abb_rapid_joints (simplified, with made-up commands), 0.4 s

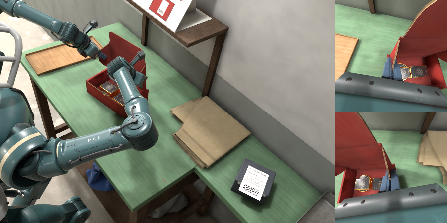R joints 116 39 -106 106 -106 63 61, 563 -120 949, 64 13 -76, 22 -98 2, 2. L joints 127 31 -118 106 -101 56 68, 558 101 950, 64 -10 -76, -18 -98 -2, 2. Torso joints 241. Base. Camera -112 -774 1780, 56 41 -72, 67 -73 11
T_ROB_R: MoveAbsJ [116.4,38.7,-106.2,106.1,-105.6,62.7,60.8], v10, fine, tool0;
T_ROB_R: g_MoveTo 2.0;
T_ROB_L: MoveAbsJ [126.8,31.4,-118.4,105.8,-100.7,56.2,68.5], v10, fine, tool0;
T_ROB_L: g_MoveTo 2.0;
Set_torso [240.6];
Set_base [0.0,0.0,0.0];

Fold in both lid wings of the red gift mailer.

T_ROB_R: MoveAbsJ [117.0,33.5,-107.9,110.3,-116.2,70.3,84.8], v60, fine, tool0;
T_ROB_R: g_MoveTo 0.2;
T_ROB_L: MoveAbsJ [128.0,22.8,-120.2,108.1,-109.2,65.2,96.0], v100, fine, tool0;
T_ROB_L: g_MoveTo 0.4;
